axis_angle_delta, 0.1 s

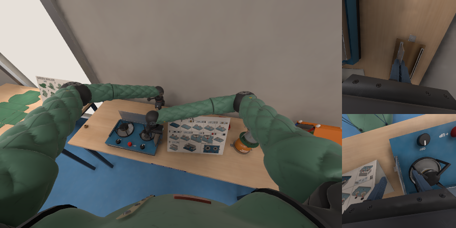R 571 73 132, 0 0 -100, 29 96 0, 70. L 860 45 96, 0 0 -100, 96 -28 0, 2. Base. Head -4 49. Camera 146 -5 861, 65 -5 -76, -7 -100 0

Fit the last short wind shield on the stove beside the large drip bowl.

right position: 0.0 0.0 0.4; rotation: 0.66 -0.57 0.48 0.1
left position: 0.0 -0.1 0.2; rotation: 0.88 -0.46 0.13 0.1; gripper: 0.0
